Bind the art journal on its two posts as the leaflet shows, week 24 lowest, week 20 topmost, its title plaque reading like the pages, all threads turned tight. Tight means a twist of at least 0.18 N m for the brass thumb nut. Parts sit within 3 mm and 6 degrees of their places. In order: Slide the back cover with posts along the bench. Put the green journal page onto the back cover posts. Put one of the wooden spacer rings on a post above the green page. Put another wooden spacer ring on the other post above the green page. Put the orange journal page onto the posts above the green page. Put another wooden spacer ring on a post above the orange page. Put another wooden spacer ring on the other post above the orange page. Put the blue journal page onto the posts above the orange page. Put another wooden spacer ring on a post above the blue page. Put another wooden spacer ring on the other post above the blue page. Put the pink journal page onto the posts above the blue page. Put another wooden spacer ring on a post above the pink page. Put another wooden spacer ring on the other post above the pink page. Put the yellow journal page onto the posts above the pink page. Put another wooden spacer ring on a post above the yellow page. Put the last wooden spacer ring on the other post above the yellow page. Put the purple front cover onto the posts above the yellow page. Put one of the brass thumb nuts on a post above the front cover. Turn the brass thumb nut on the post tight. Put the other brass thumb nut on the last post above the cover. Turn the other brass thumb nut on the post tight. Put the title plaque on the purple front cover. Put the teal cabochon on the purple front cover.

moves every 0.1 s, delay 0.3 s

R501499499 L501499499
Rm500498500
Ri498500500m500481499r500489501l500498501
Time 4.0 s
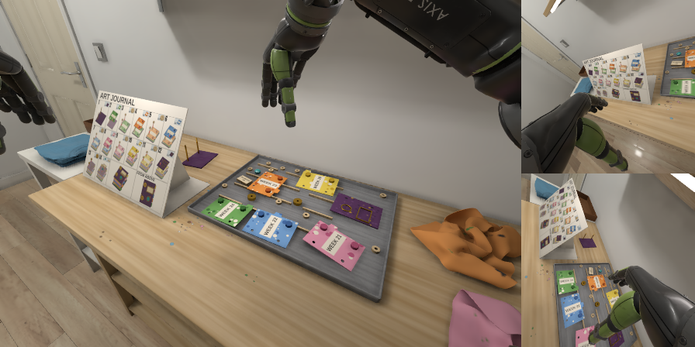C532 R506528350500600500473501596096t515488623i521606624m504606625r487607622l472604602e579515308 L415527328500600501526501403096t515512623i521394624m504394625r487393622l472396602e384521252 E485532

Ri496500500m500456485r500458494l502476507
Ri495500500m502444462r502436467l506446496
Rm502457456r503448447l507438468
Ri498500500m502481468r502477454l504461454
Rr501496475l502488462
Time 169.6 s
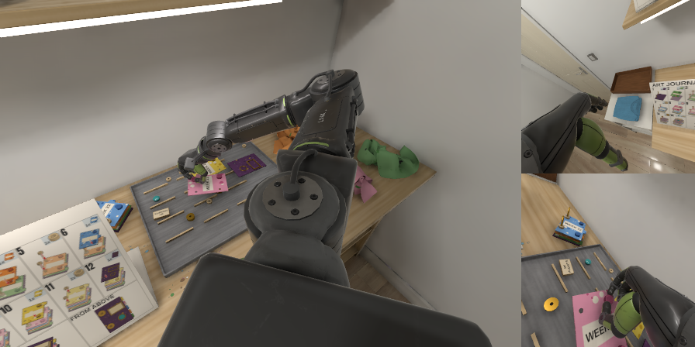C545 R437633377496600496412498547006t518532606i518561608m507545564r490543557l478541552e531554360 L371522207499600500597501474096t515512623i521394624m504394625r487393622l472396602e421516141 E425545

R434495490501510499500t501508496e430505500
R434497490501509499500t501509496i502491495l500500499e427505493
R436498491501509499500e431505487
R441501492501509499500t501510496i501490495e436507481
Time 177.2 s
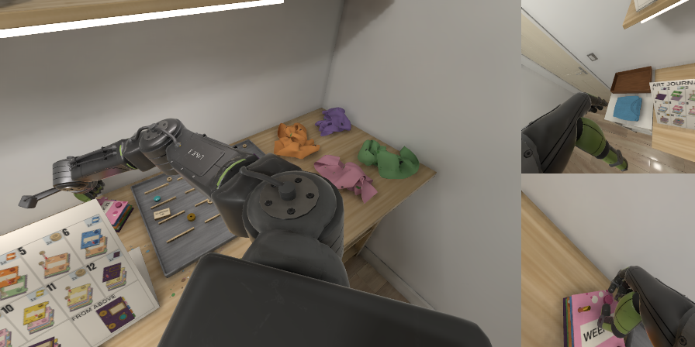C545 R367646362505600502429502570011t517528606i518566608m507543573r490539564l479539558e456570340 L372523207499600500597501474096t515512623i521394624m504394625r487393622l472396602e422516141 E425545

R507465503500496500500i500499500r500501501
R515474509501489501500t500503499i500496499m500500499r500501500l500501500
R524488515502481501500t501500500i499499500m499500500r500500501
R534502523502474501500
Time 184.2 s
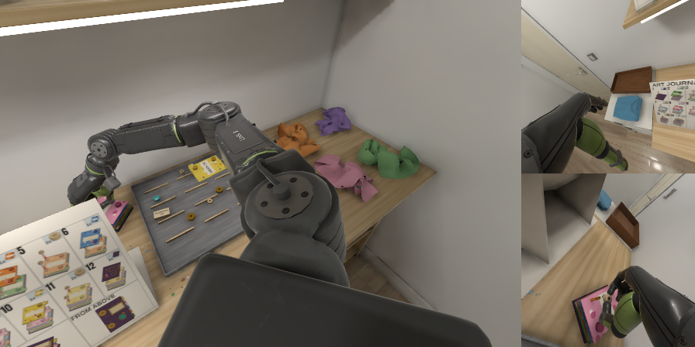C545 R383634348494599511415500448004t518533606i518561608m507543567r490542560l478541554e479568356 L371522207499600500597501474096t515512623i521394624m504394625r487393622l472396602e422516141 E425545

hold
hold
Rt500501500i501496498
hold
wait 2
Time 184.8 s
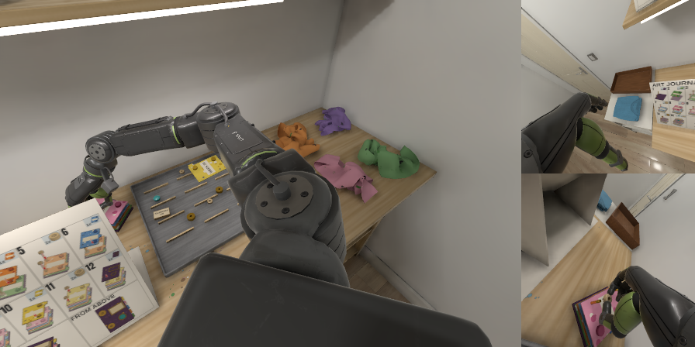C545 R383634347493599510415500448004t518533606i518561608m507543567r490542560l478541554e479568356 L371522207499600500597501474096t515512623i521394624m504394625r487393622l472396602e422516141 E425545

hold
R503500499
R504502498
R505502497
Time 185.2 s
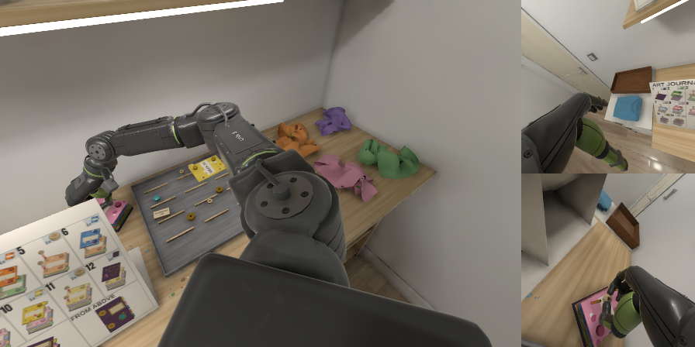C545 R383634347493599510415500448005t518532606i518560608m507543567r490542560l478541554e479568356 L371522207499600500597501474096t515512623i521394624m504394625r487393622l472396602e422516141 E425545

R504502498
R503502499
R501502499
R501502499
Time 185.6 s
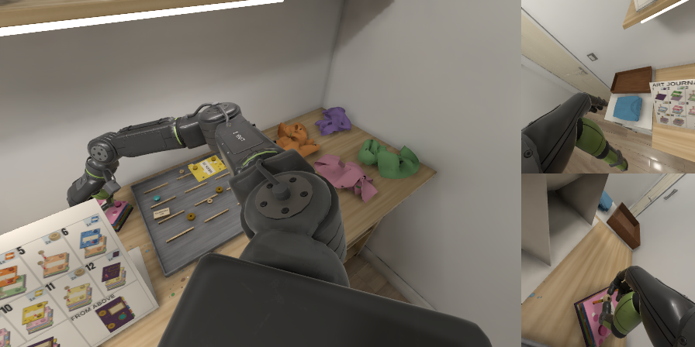C545 R384635347493599510415500448005t518532606i518560608m507543567r490542560l478541554e480569356 L371522207499600500597501474096t515512623i521394624m504394625r487393622l472396602e422516141 E425545

R501502499
R501501499
R501501499
hold
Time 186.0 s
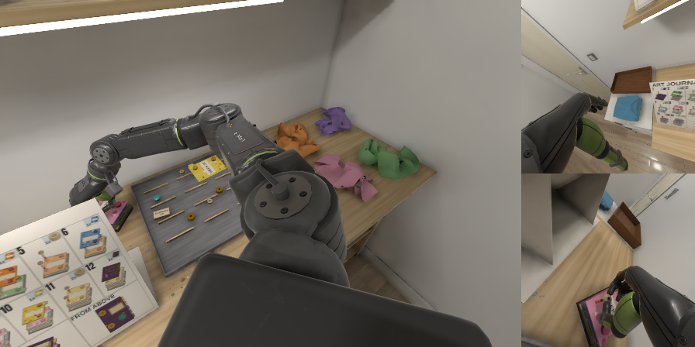C545 R384637347494599510415500448005t518532606i518560608m507543567r490542560l478541554e480569356 L371522207499600500597501474096t515512623i521394624m504394625r487393622l472396602e422516141 E425545

hold
hold
hold
hold
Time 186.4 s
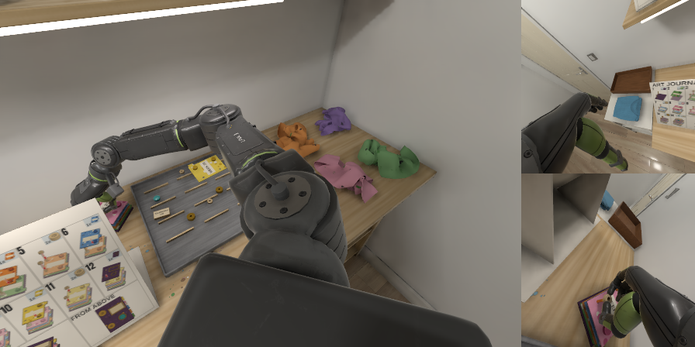C545 R384637347493599510415500448005t518532606i518560608m507543567r490542560l478541554e480570356 L371522207499600500597501474096t515512623i521394624m504394625r487393622l472396602e422516141 E425545

R500504500494500495500
R500510501489500492500
R500515500491500495500
R501515499
R501510499
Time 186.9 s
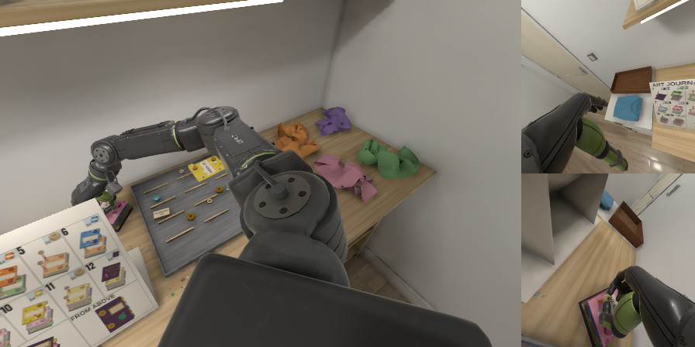C545 R384640347500600502415501448005t518532606i518560608m507543567r490542560l478541554e476572354 L371522207499600500597501474096t515512623i521394624m504394625r487393622l472396602e422516141 E425545

R501505499500500500500t500502499i500498499
Rt500501500i500499500
Rt500499500i500501500
Rt500496501i500503500
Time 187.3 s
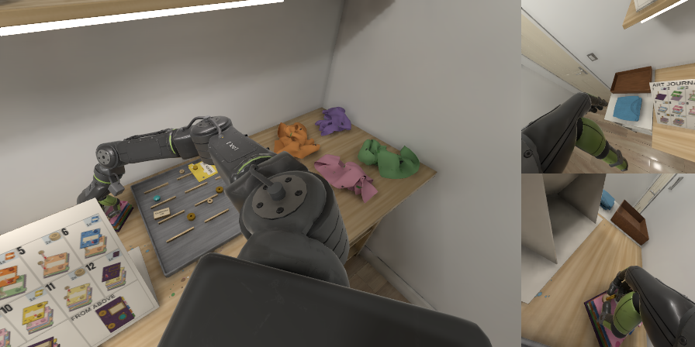C545 R384645347501600499415500448004t518532606i518560608m507543567r490542560l478541554e475575352 L372522207499600500597501474096t515512623i521394624m504394625r487393622l472396602e422516141 E425545

hold
Rt500497500
Rt500500499i500502500m500500503r500500502l500500502
Rm500500505l501498503
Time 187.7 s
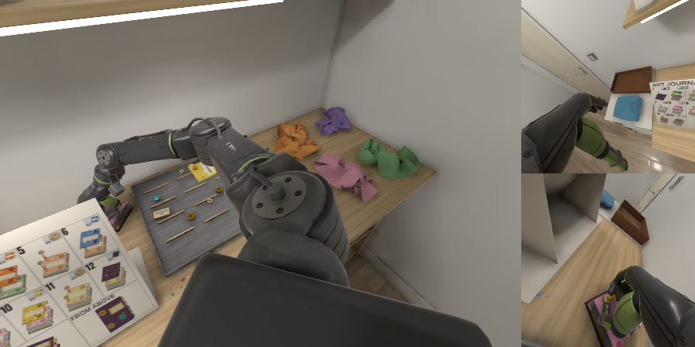C545 R384645347501600499415500448009t518530607i518563608m507543567r490542560l478541554e475575352 L371522207500600500597500474096t515512623i521394624m504394625r487393622l472396602e422516141 E425545

Rm500500505l500499504
Rm500500504r500500502l501499503
Rr500500502
R501497499r500500502
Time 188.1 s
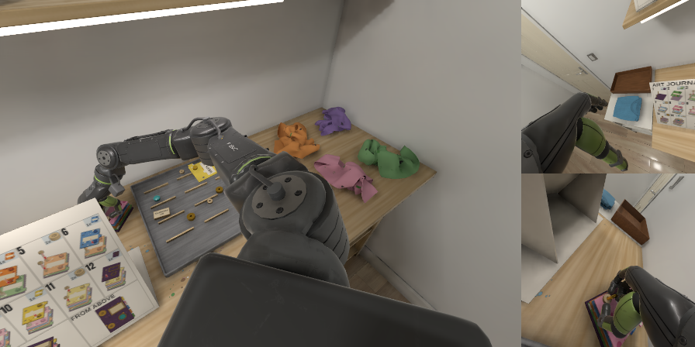C545 R385645347501600499415500448010t518529606i518564608m507543572r490541562l479539557e475575352 L371522207499600500597501474096t515512623i521394624m504394625r487393622l472396602e422516141 E425545

R501486499r500500502l500500501
R502473499
R504464500
R508464501501500501500r500499501e511482509
R519474505502500501500e521483512
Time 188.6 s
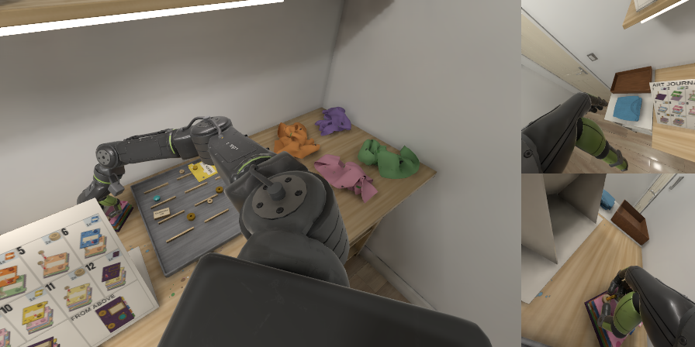C545 R385642347501600499415500448009t518529606i518564608m507543574r490541564l479539559e476573354 L371522207500600500597500474096t515512623i521394624m504394625r487393622l472396602e422516141 E425545

R530487509503500502500r500499501
R542500512504500502500
R550507515505500503500
R554512516506500504500
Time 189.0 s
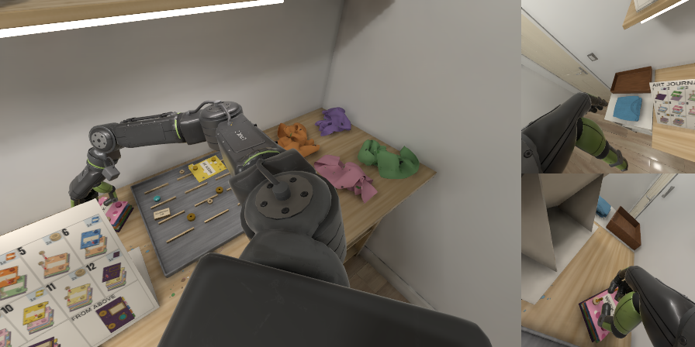C545 R390630349500600502415500448009t518529606i518564608m507543574r490541565l478539560e486566359 L371522207500600500597501474096t515512623i521394624m504394625r487393622l472396602e422516141 E425545

R553513516506500504500
R553513515505500503500
R553513515505500503500
R553512516506500503500
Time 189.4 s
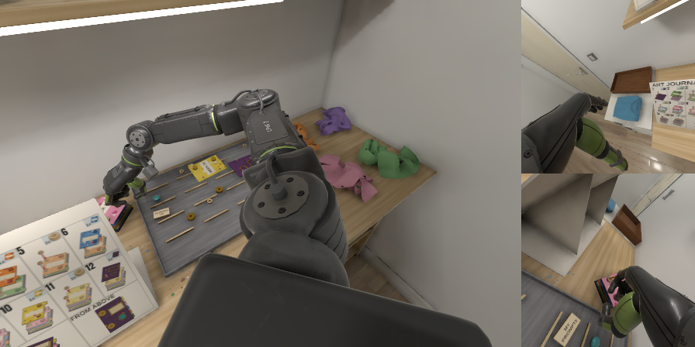C545 R411633356494599510414500448009t518529606i518564608m507543574r490540566l478539560e508562363 L371522207499600500597501474096t515512623i521394624m504394625r487393622l472396602e421516141 E425545

R552512516506499503500
R551512515505499503500
R547512514505500503500
R539512512504500502500
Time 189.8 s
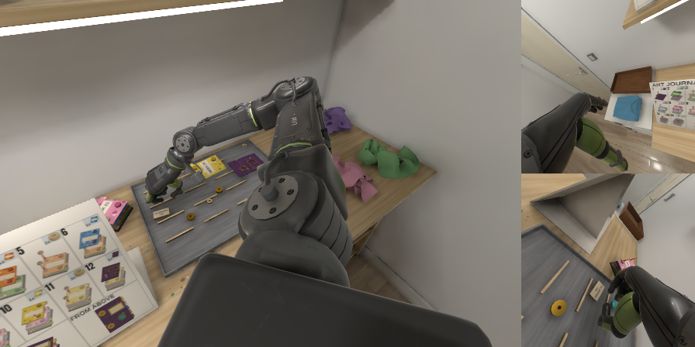C545 R433639364489598518414500448009t518529606i518564608m507543574r490540566l478539560e526555362 L371522207500600500597500474096t515512623i521394624m504394625r487393622l472396602e421516141 E425545

R530512508503500502500
R520510506503500501500
R513506503
R506502500
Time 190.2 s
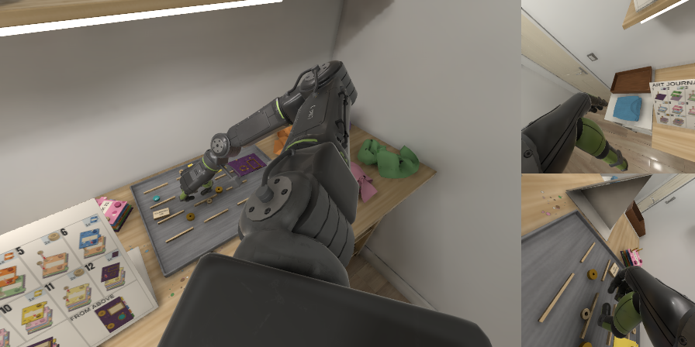C545 R451645370485596524414500448009t518529606i518564608m507543574r490540566l478539560e534549359 L371522207499600500597501474096t515512623i521394624m504394625r487393622l472396602e421516142 E425545

R502500499
hold
R500499499500500501500
hold
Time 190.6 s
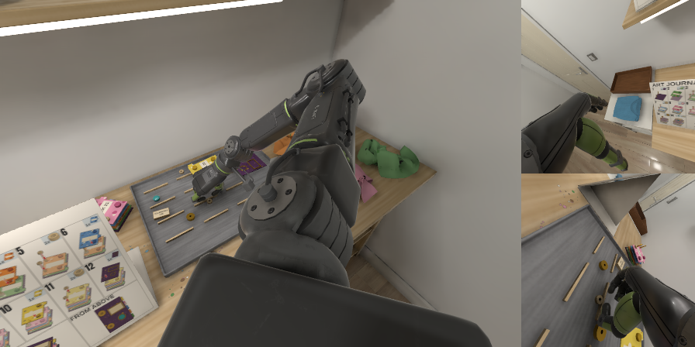C545 R455647371485595526414501448009t518529606i518564608m507543574r490540566l478539560e536549359 L371522207500600500597500474096t515512623i521394624m504394625r487393622l472396602e421516141 E425545

hold
hold
hold
hold
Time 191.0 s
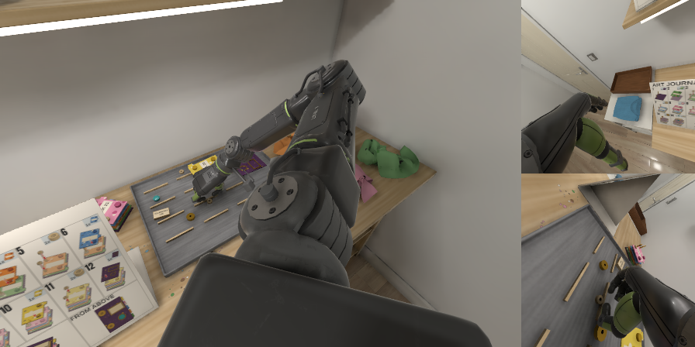C545 R455647372484595526414500448009t518529606i518564608m507543574r490540566l478539560e536550359 L371522207499600500597501474096t515512623i521394624m504394625r487393622l472396602e421516142 E425545

R501503499
R500508499
R500510498
R500509499
R501507499
R501505499
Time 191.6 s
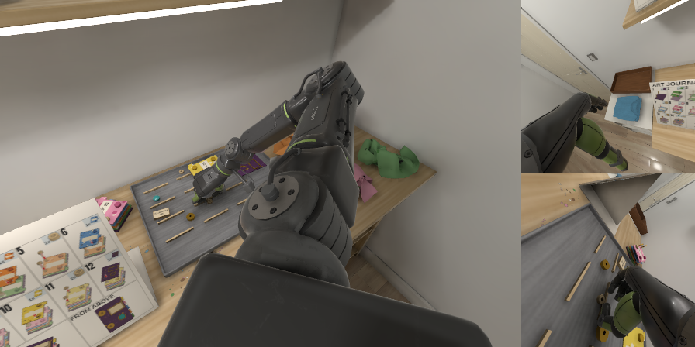C545 R455650372484595526415500448009t518529606i518564608m507543574r490540566l478539560e534551360 L371522207499600500597501474096t515512623i521394624m504394625r487393622l472396602e421516142 E425545

R501503499
hold
hold
Rt500505500i500495500
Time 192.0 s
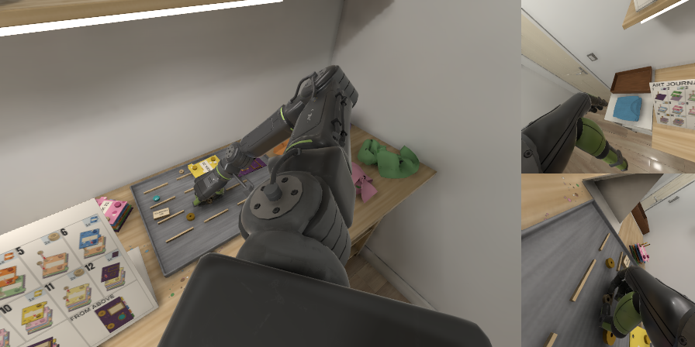C545 R455653371484595526414500448009t518529606i518564608m507543574r490540566l478539560e533553360 L371522207499600500597501474096t515512623i521394624m504394625r487393622l472396602e421516141 E425545

hold
Ri500495500
Rt500498500i500499499
Rt500500499i500498498m500500498r500500498l501500498
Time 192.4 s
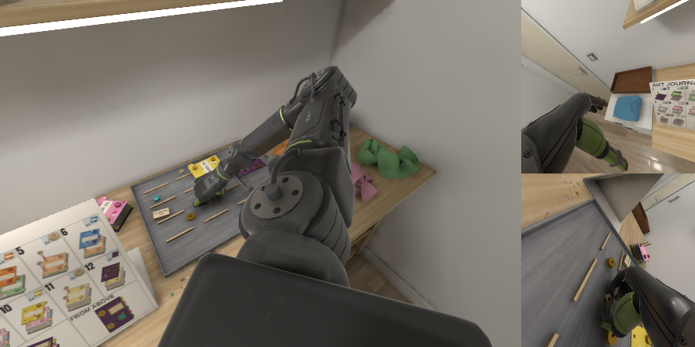C545 R455654372484595526414500448005t518532606i518561608m507543574r490540566l478539560e533553360 L371522207499600500597501474096t515512623i521394624m504394625r487393622l472396602e421516142 E425545

Rm500500497r500500497
Rt500502499m500500497l501500497
Ri500498500m500500497r500500497
Rr500501498l500501498
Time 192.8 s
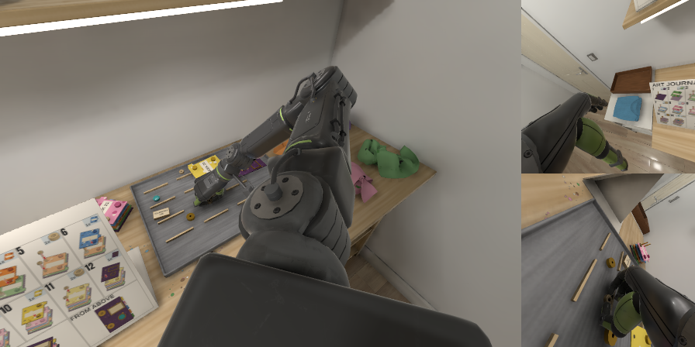C545 R455654372484595526414500448005t518532606i518561607m507543572r490540564l479539558e533553360 L371522207499600500597501474096t515512623i521394624m504394625r487393622l472396602e421516142 E425545

R501497499m500501498r500501498
R500489499t500502500i501497499l500501498
R500479499t500502499m500500499r500501499
R495473498m500500499
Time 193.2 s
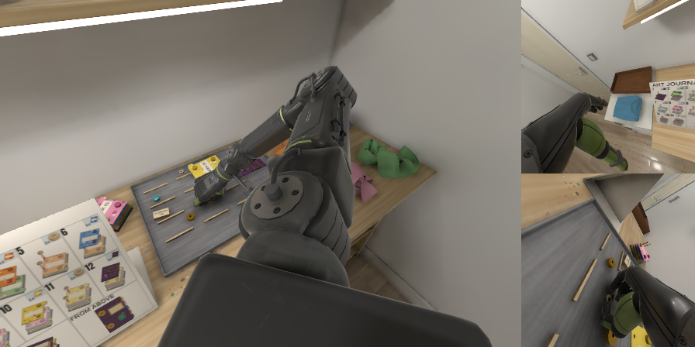C545 R455653372484595526414500448005t518532606i518561608m507543569r490541561l479540556e533553360 L371522207499600500597501474096t515512623i521394624m504394625r487393622l472396602e421516142 E425545

R487471495i500496499r500500499
R473475492
R459480490500501499500
R447485487499502499500
